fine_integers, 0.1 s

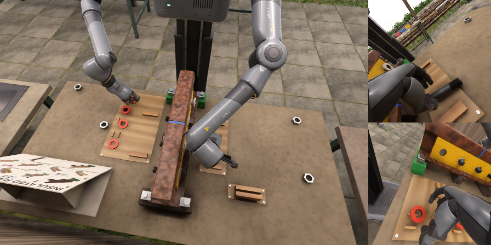R 297 -279 45, -20 -9 -98, 35 92 -15, 38, tips 17 9 114, 27 83 115, 6 44 75, -13 40 67. L 519 164 52, 1 3 -100, 99 -11 0, 38, tips 17 -20 123, 26 -75 125, 6 -74 124, -13 -40 67. Base. Camera 840 87 795, -51 -8 -86, -15 99 0
29745,-27865,4452,-5553,-29043,1822,3765,1692,925,11433,2712,8301,11530,560,4378,7530,-1312,4040,6663,51898,16392,5242,-23268,-20802,-454,3832,1691,-1971,12347,2605,-7459,12463,560,-7446,12438,-1309,-4017,6686,0,0,0

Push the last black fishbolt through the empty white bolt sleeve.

29753,-27852,4456,-5552,-29042,1827,3780,1698,901,11430,2716,8306,11525,560,4380,7541,-1318,4039,6673,51946,17535,3035,-23277,-20805,-450,3124,1691,-2305,12347,2607,-6975,12463,560,-6963,12438,-1356,-3977,6703,0,0,3
